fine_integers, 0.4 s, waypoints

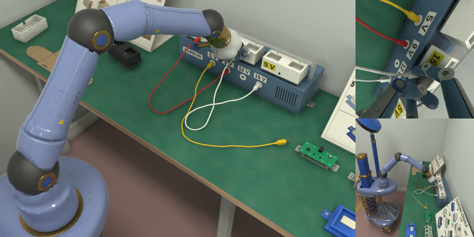R 731 -102 126, 63 2 -78, 78 -2 63, 18, tips 0 28 101, 12 -3 139, -10 -3 140. Base. Camera -146 -605 877, 53 45 -72, 64 -77 -1
73098,-10156,12634,18484,18243,6788,1813,0,2825,10143,1185,-296,13943,-1041,-265,13983,0,0,0

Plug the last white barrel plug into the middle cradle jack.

72871,-10165,12487,18688,18547,6159,1458,0,2808,10074,-808,63,13076,938,69,13073,34,-23,3
